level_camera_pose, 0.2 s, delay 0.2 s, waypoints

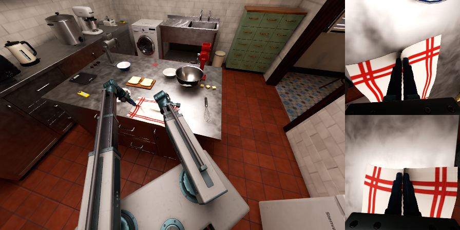R 16 674 541, 35 92 20, -31 31 -90, 3. L -310 674 652, 35 91 20, 31 -32 90, 3. Camera 701, 0 78 63, 100 0 0
R504669385535592520469531410003 L422669413535591520531468590003

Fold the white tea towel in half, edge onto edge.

R505661395545579542470558424000 L424661427546578542530442576000
